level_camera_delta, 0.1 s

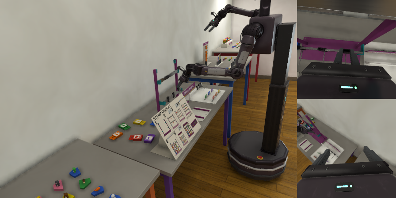R 599 219 2195, -74 66 -7, -13 -4 99, 110. L 202 611 1671, -48 82 32, 56 0 83, 23. Base. Camera 800, -4 39 92, 99 11 0

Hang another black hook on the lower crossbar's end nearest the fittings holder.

L499501501500501500479 B500500500
